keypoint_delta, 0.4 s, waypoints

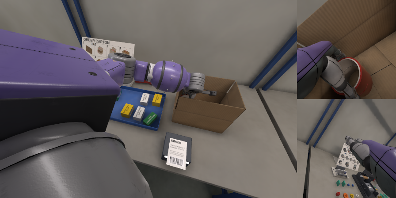R 581 270 -81, 33 87 38, 57 -50 65, 30, tips 55 104 74, 26 144 97, 4 153 102, -18 147 95. L 224 505 439, -1 100 -7, -26 -7 -96, 96, tips 15 10 124, 20 -101 126, 4 -104 126, -13 -104 122. Base. Head 51 48. Camera 601, 0 75 67, 100 0 0

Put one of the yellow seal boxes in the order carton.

R500500500502498503497502497t500500500m500500501r500500500 L500350500t500500500i500497499m500500500r500500500 E500500
